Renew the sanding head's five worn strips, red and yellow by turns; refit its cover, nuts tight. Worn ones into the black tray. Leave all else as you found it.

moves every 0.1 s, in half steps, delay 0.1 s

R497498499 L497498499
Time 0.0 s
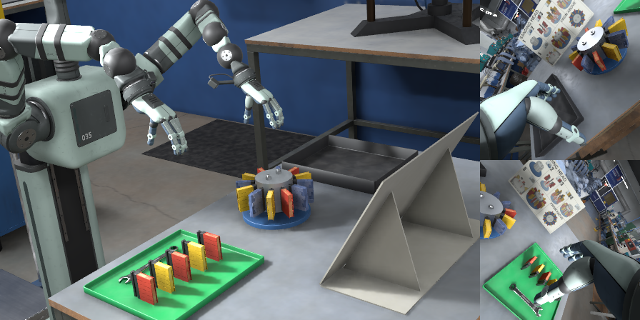C522 R451630609499600500579501438081t513490603i518589604m503590605r489590602e363569639 L503654704499600500421500561081t513510603i518411604m503411605r489410602e467591783

B503502500
B511506500
B523513500
B534519500
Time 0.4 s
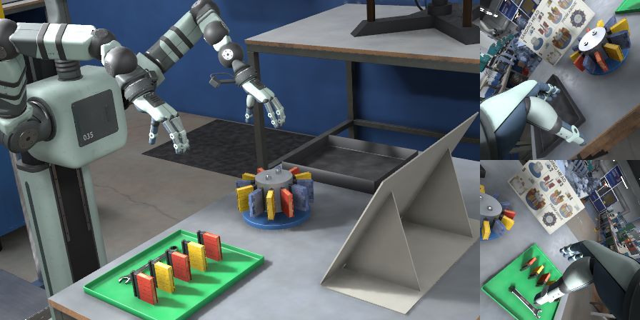C522 R453629608499600500579500438081t513490603i518589604m503590605r489590602e365569639 L506654703500600499421500561081t513510603i518411604m503411605r489410602e469591783

B542524500
B548527500
B552529500
R495498503 B552529500
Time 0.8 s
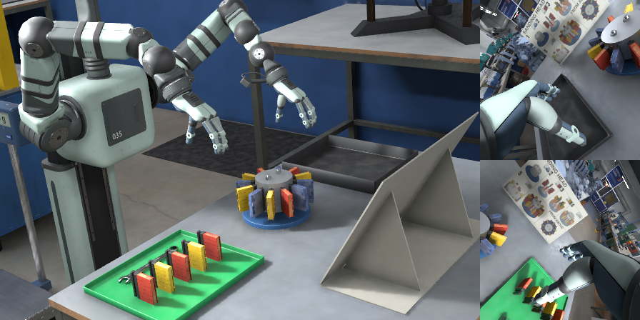C522 R476630604499600500579501438081t513490603i518589604m503590605r489590602e385569636 L528655700499600500421499561081t513510603i518411604m503411605r489410602e489591779

B550528500
B545525500
B538521500
L494496502 B528516500
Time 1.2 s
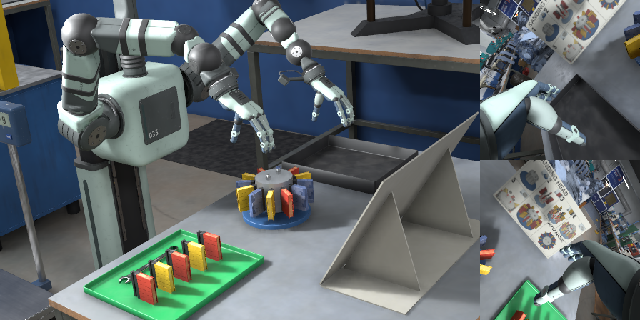C522 R500631601498600500579501438081t513490603i518589604m503590605r489590602e409569632 L552655696499600500421499561081t513510603i518411604m503411605r489410602e513591776

B518510500
hold
hold
B500500500
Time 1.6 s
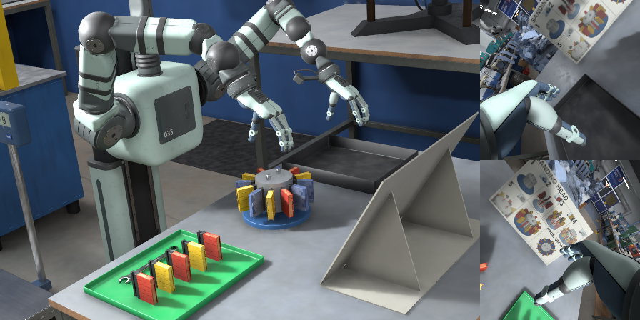C522 R507630600499600500579501438081t513490603i518589604m503590605r489590602e418569631 L559655695499600500421499561081t513510603i518411604m503411605r489410602e522591775

Rm500499500
Ri498500500m500484499r500491501
Ri496500500m500463488r500464495
Ri496500500m501453468r502447473
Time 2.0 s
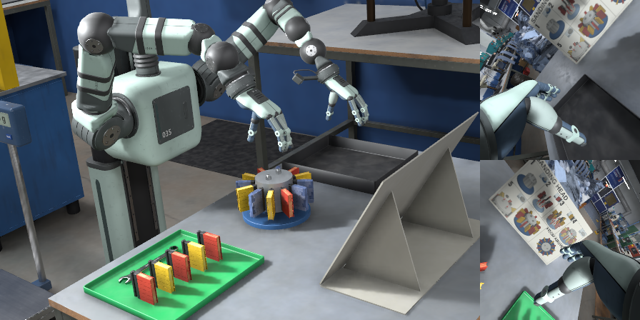C522 R507630600499600500579501438081t513490603i517589604m503579605r489583603e419569631 L559655695499600500421499561081t513510603i518411604m503411605r489410602e523591774

Ri497500500m502466463r502458456
Rr502482464
Rr501497482
Rm500499495r500499494
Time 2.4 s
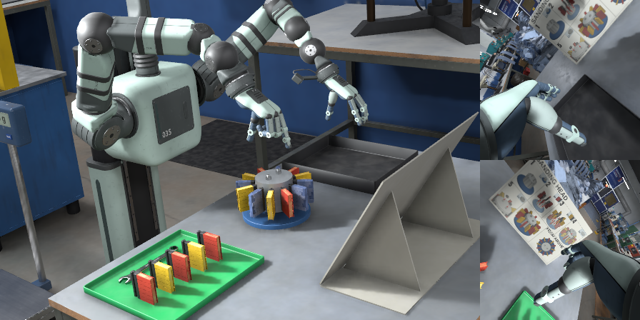C522 R506630600499600500579501438061t513489603i513589604m505537567r491534561e418569631 L559654695499600500421500561081t513510603i518411604m503411605r489410602e523591775

Rm500500496r500500496
R496502512500506500500t500503501i500497501 L489494502
R494510532500516500500t500507501i500493501 L476486503500502500500
R492520562499528498500t500509499i500491498r500500499 L458476508
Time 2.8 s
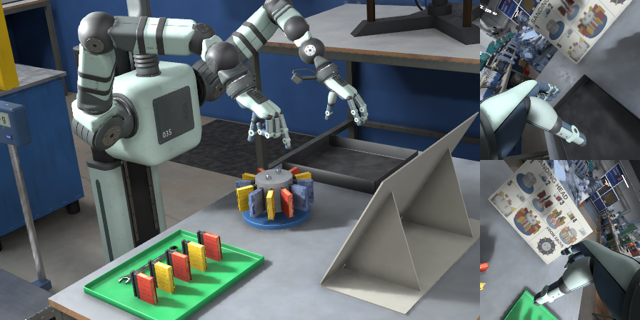C522 R506631602499600500577501436058t513491604i513587605m505537563r491534556e419569631 L558654695499600500421499561081t513510603i518411604m503411605r489410602e522591775

R489530587499542498500t500510494i500490493 L438466511501504497500
R489536602502550499500t500511489i500491489 L438472511501504497500
R490538606502552499500t500510488i500491489 L456492509502504499500e495500508
R490542604500552500500t500510491i500491493 L476504503e507508503
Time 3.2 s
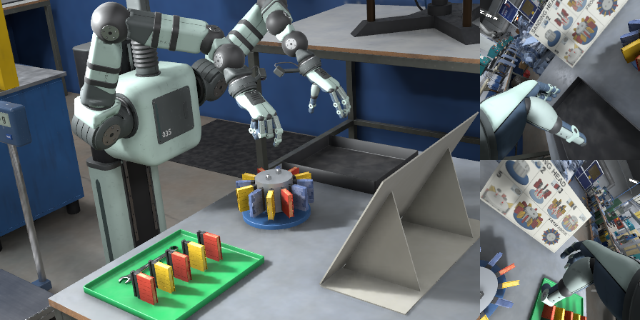C522 R505637621500600500553500415036t513506597i513572596m505537563r491534555e425566642 L547648698501600500423501563081t513510603i518411604m503411605r489410602e518588778

R493550600500550500500t501510496i501491497
R493554578500538500500t501510499i501490500
R493554545502522499500i501495500 L497498499
R495542518502510499500t500501500i501495500
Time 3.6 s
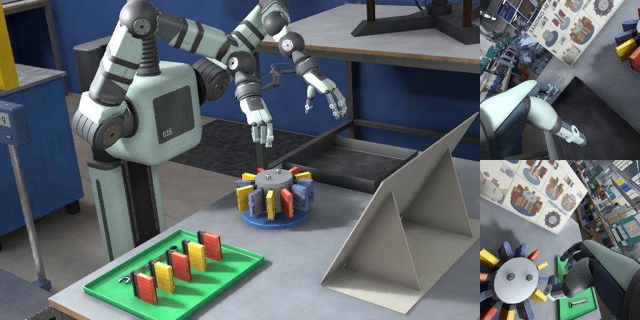C522 R504648640500600499524499403019t514517591i514560592m505537563r491534555e437568656 L545650698500600500423500564081t513510603i518411604m503411605r489410602e519589778

R497526502i500497500
R497512499t500500499
Rt500503500
Rt500500499i500499500
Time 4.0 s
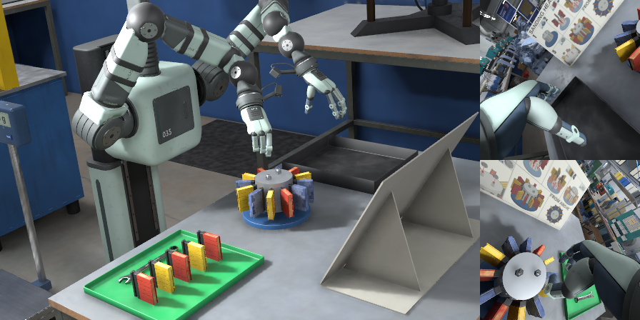C522 R503654641500600500521500402016t514518590i514557592m505537563r491534555e441570657 L545649698500600500423500564081t513510603i518411604m503411605r489410602e519589778

Rt500502499i500496498m500500499r500500499
Rt500501500i500500499m501500500r500501500
Ri500499500m501500500r500500501
Rt500503499i500497499m500500499r500500499
Rt501501500i500501501m499500500r500499500
hold
Rt500500501m500500501r500500501
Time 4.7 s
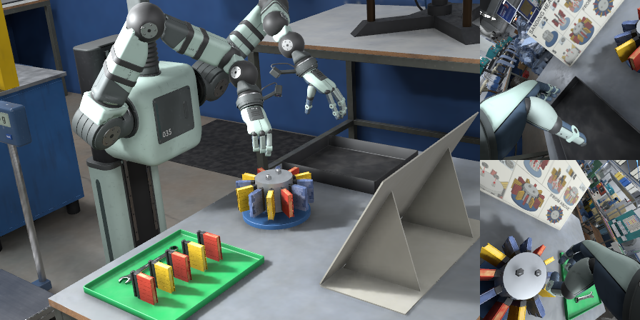C522 R504653641500600500522500402010t514522590i515554591m505537562r491534555e441570657 L545649698500600500423500564081t513510603i518411604m503411605r489410602e519589778

hold
R494498499 L494496499
hold
L494498499
hold
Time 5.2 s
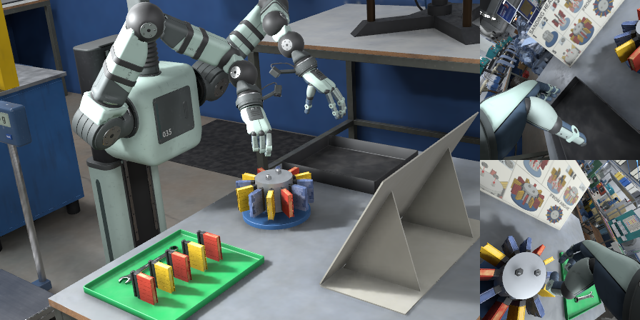C522 R503653640500600500522500402012t514522591i514557592m505536562r491534556e441570657 L545649698500600500423500564081t513510603i518411604m503411605r489410602e519589778

hold
R497508499
R498518501
R500530500
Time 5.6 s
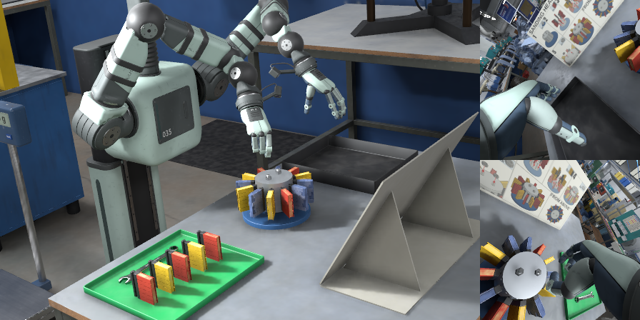C522 R503655641500600500522500402012t514522591i514557592m505536562r491534556e441571657 L545649698500600500423500564081t513510603i518411604m503411605r489410602e519589778

R500538500
R500542500500502500500
R499540498
R499536498
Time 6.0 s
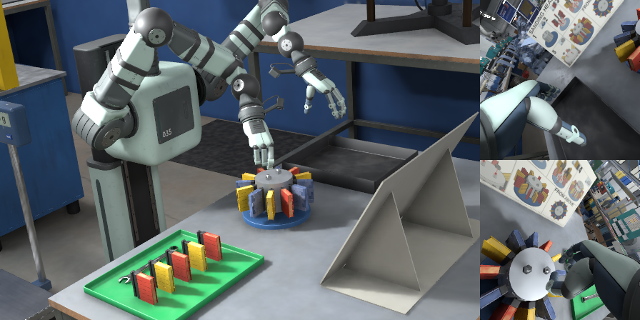C522 R504663641500600500521500402012t514522591i514557592m505536562r491534556e445574656 L545649698500600500423500564081t513510603i518411604m503411605r489410602e519589778

R497532499
R497524499
R497516499
R498508501
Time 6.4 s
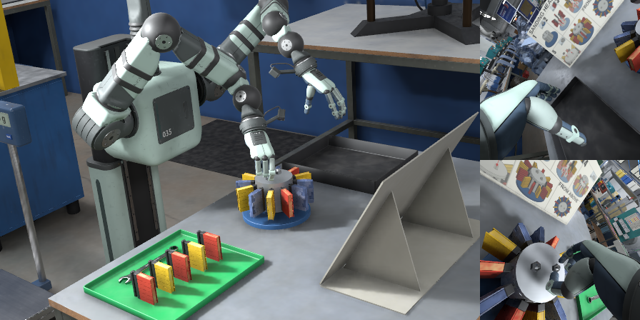C522 R504669640500600500521500402012t514522591i514557592m505536562r491534556e449577655 L545649698500600500423500564081t513510603i518411604m503411605r489410602e519589778

hold
hold
R497498499500490500500t500502500i500498500
R497498499500480500500t500505500i500495500
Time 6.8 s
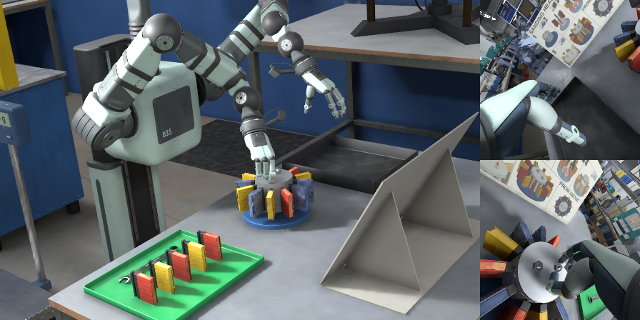C522 R504670641500600500522500402012t514522591i514557592m505536562r491534556e450577655 L545649698500600500423500564081t513510603i518411604m503411605r489410602e519589778

R497498499500478500500i500500499
R497498499500482500500i500501500
R497498499500484500500i500502500
R497500499499482498500t500501500
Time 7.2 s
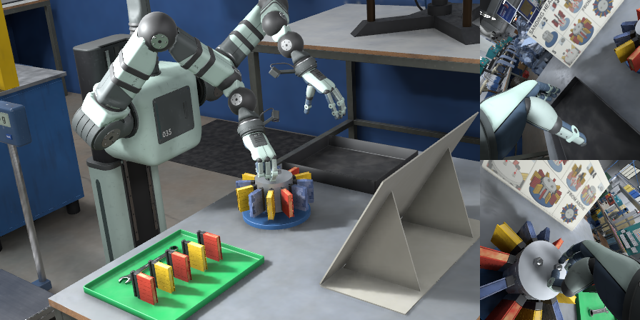C522 R504670641500600500536500407006t514527591i515555591m505536562r491534556e447576653 L545649698500600500423500564081t513510603i518411604m503411605r489410602e519589778

R499500498499466498500t500502500
R498498497500446500500
R498498497500420500500t500502500e452492424
R498498497500400500500t500499499i500498499r500500499
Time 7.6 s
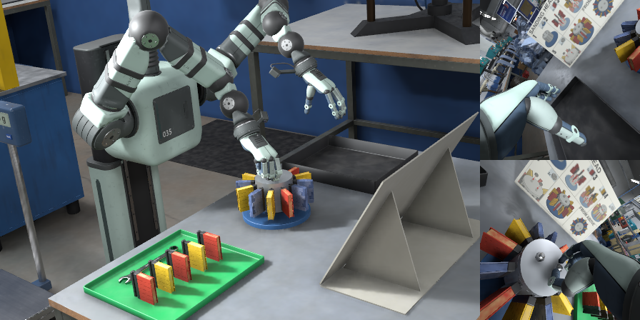C522 R504670641500600500564500423005t514528591i515556592m505536562r491534556e443574648 L545649698500600500423500564081t513510603i518411604m503411605r489410602e519589778

R498500497500394500500t500502498i500495499m500500498r500500498e433508398
R501500497499394498500t500504497i501493498m500500497r500500497e441508426
R502498499499392498500i501495498
R503494501500390500500t501505498i501496499m500500497r500500498
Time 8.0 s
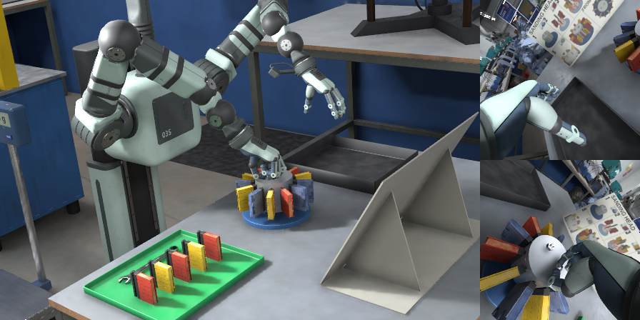C522 R504670640500600500599500490003t515528590i515551590m505536560r491534553e430574630 L544649697500600500423500564081t513510603i518411604m503411605r489410602e519589778

R503496501500386500500t500506498r500500498
R502498499500384500500t500507497m500500497r500500498
R503498501500384500500r500500498
R503500501500382500500m500500497r500500498
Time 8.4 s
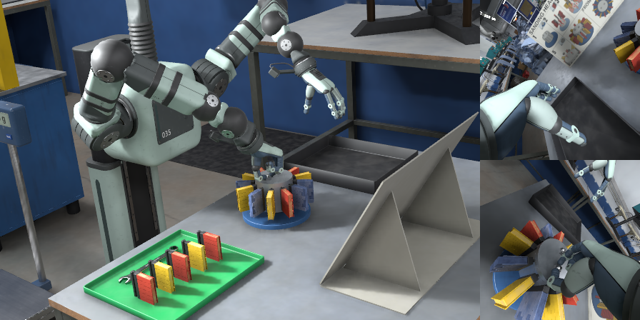C522 R504670641500600500574500567003t516528591i516550591m505537557r492534551e427582618 L544649697500600500423500564081t513510603i518411604m503411605r489410602e519589778

R503500501500382500500r500501498
R502500503500382500500m500500498r500501498
R502500503498382501500m500501498r500501498
R500500504498382501500
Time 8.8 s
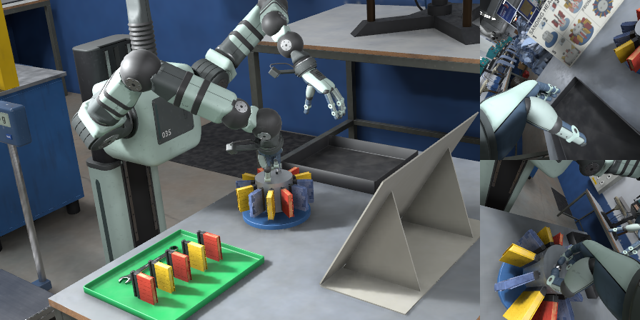C522 R504670641501600500496500600003t516528590i516551591m505537554r491535548e441589620 L544649697500600501423500564081t513510603i518411604m503411605r489410602e519589778

R499502506498382501500
R498502504498382501500
R498502504498394501500r500501499
R498502504498410501500
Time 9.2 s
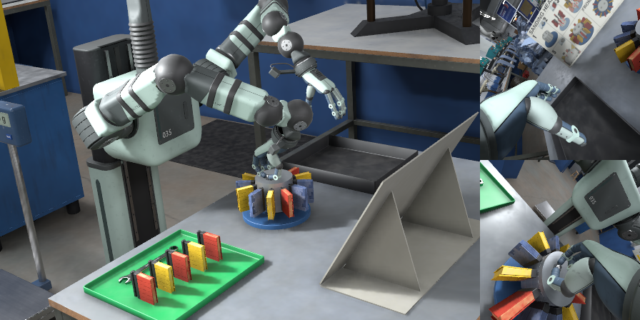C522 R505670641501600501422500563003t516529590i516551591m505538553r491535547e457596632 L545649698500600501423500564081t513510603i518411604m503411605r489410602e519589778

R496500505498430501500
R496500505496448500500
R497500502497468499500t499506497i500495498
R497500502498486501500
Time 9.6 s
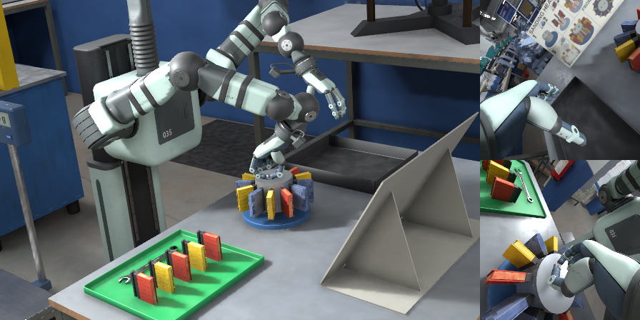C522 R505670641501600500402501521003t516529590i516551591m505538553r491536547e463598643 L545649698500600500423500564081t513510603i518411604m503411605r489410602e519589778

hold
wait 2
Rt500503499i501498499
Rt500499500i500500501
Ri500501500
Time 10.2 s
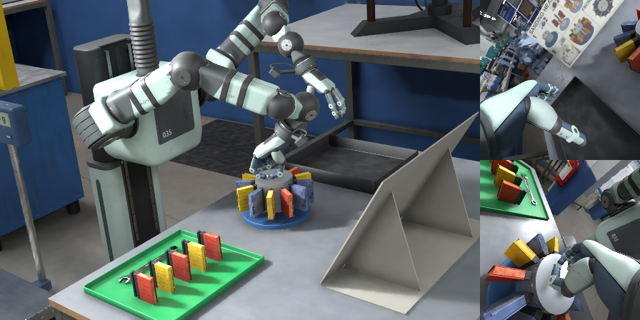C522 R504670641500600500402500517003t516529590i515551591m505538553r491536547e463598644 L545649698500600500423500564081t513510603i518411604m503411605r489410602e519589778

Rt500499500
Rt500499500i500501500
Rt500498500i500502500
Rt499493501i499505500m500500501r500500501
Rt499493500i499506500m500499504r500499504
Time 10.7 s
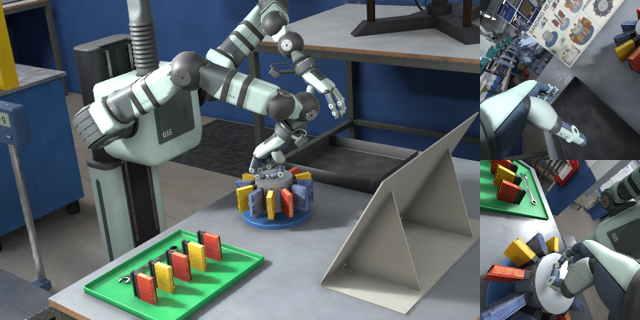C522 R504670641500600500402500517005t516527590i515553591m505538553r491536547e463598644 L545649698500600500423500564081t513510603i518411604m503411605r489410602e519589778

Rt499495500m500499506r500498505
Rm500499506r500498506
Rm500500505
Rr500500503
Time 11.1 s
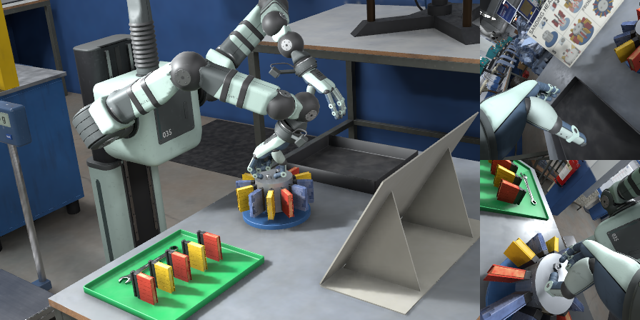C522 R504670641500600500402500518014t515521590i514558591m505536559r492534552e463598644 L545649698500600500423500564081t513510603i518411604m503411605r489410602e519589778

Rr500500502
Rm500500501
hold
hold
R496500498502528499500
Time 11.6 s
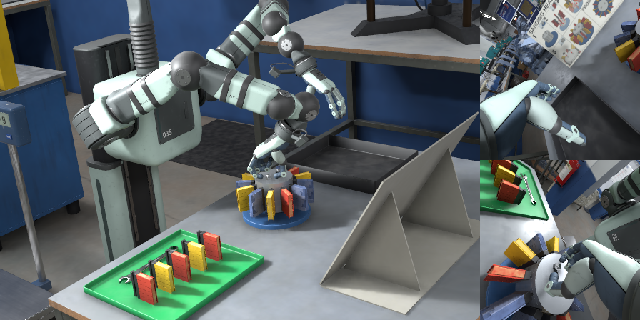C522 R504670641500600500402500518014t514520590i514559591m505536562r492534555e463598644 L545649698500600500423500564081t513510603i518411604m503411605r489410602e519589778

R498500497502556499500
R498500494502580499500
R498500497500594500500
R497498499500600500500
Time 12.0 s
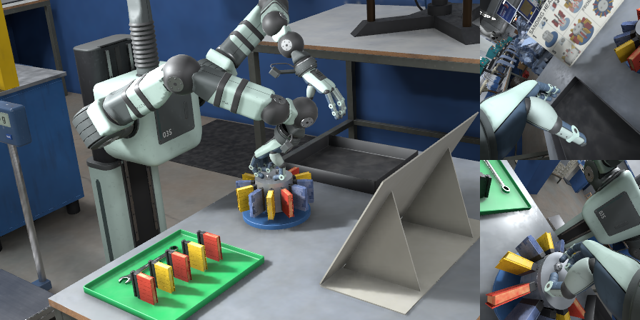C522 R505670641500600500419500559014t514520590i514558591m505536562r492534555e460598636 L545649698500600500423500564081t513510603i518411604m503411605r489410602e519589778

R498498501502598499500i500501501
R498498501502598499500
R499498498502594499500
R498498497502570499500e450480466
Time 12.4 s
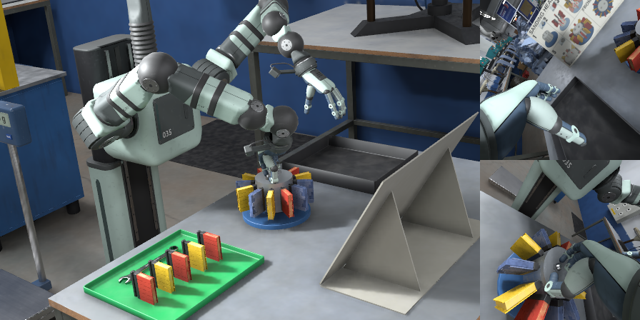C522 R505670641500600500481500598015t514520590i514559591m505536562r492534555e449593625 L545649698500600500423500564081t513510603i518411604m503411605r489410602e519589779

R497498499501542497500
R498500501499518498500
R498500501500504500500
hold
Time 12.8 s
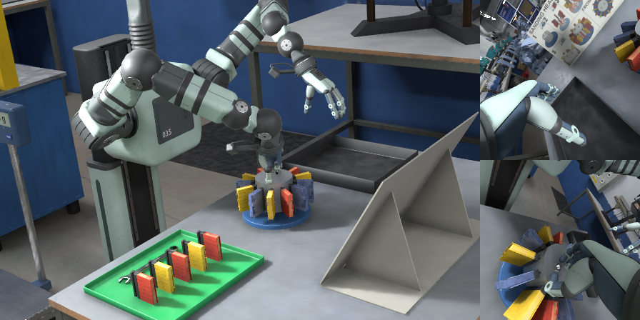C522 R505670641500600500508500600015t514520590i514559592m505536562r492534555e441589620 L545649698500600500423500564081t513510603i518411604m503411605r489410602e519589778

hold
R497500499500526500500
R496500498500556500500
R496498498501580497500
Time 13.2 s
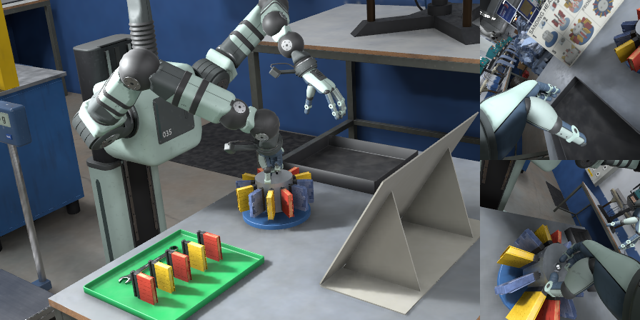C522 R505670640500600500522500598014t514520590i514559591m505536562r492534555e440588620 L545649698500600500423500564081t513510603i518411604m503411605r489410602e519589778

R496498498501594497500e440478481
R496500498502598499500i499500500
R499500498500600500500
R501498502500600500500
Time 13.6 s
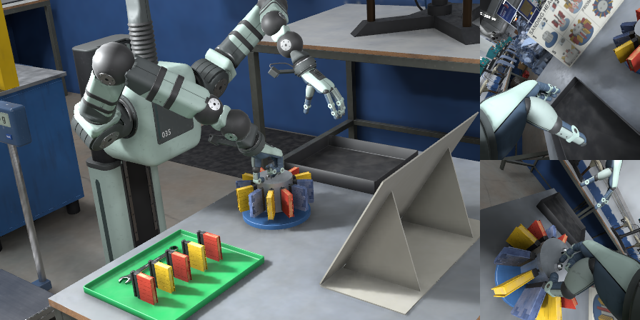C522 R504670640500600500579500562014t514520590i514558591m505536562r492534555e427583616 L544649697500600500423500564081t513510603i518411604m503411605r489410602e519589778

R498498501500596500500
R498498501502570499500
R498498501501542497500
hold
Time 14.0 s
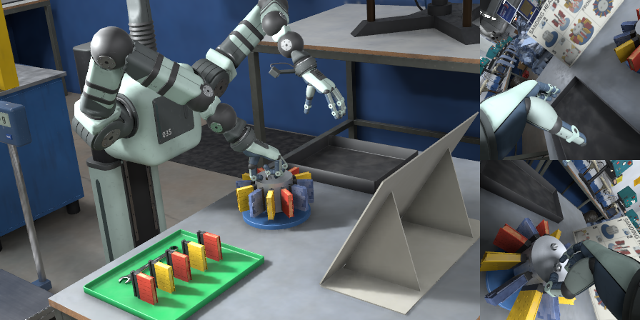C522 R504670640500600500600500507014t514520590i514558591m505536562r492534555e426576623 L545649698500600500423500564081t513510603i518411604m503411605r489410602e519589778

R497500499500506500500
L497498499
hold
R497498499500504500500t500501500i500499500
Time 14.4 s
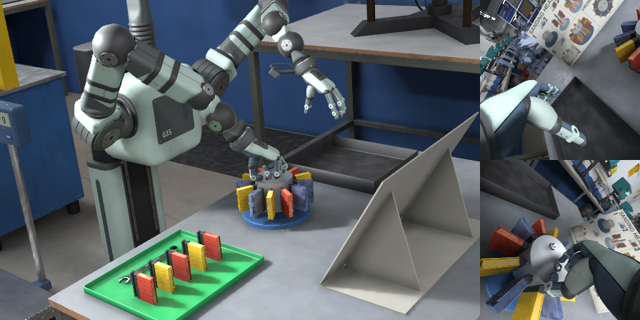C522 R504670640500600500600500501014t514520590i514558591m505536562r492534555e427575625 L545649698500600500423500564081t513510603i518411604m503411605r489410602e519589778

R497500499500526500500t500502500i500498500
R496502500500552500500t500501500i500499500
R495500503500574500500t500502500i500499500
R498500504500590500500t500504499i500497499m500500498r500500499
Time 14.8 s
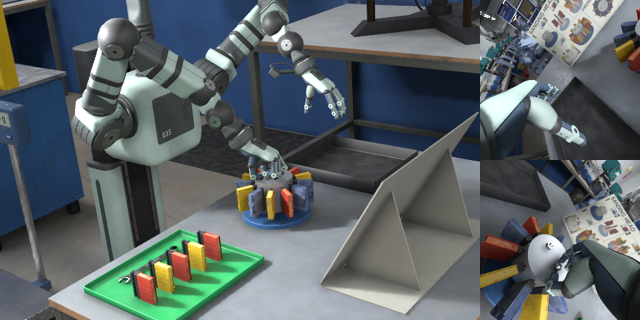C522 R504670640500600500597500475012t514522590i514557591m505536562r492534555e429573631 L545649697500600501423500564081t513510603i518411604m503411605r489410602e519589778

R499500503502596499500t500506498i501494498m500500497r500500497
R498500501502596499500t500499501i500501501m500500501r500500501
R497498499502596499500t500497501e558522568
R498498501500592500500r500500502e559536536
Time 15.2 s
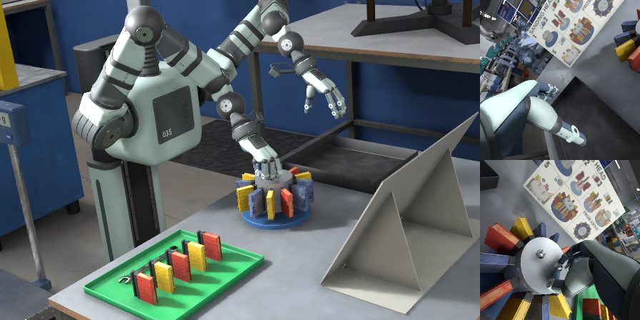C522 R504670640500600500558500418008t514525590i515555591m505536561r492533555e441571651 L545649698500600500423500564081t513510603i518411604m503411605r489410602e519589778

R497500502500572500500
R497500502500548500500e533526510
R496500500500524500500
hold
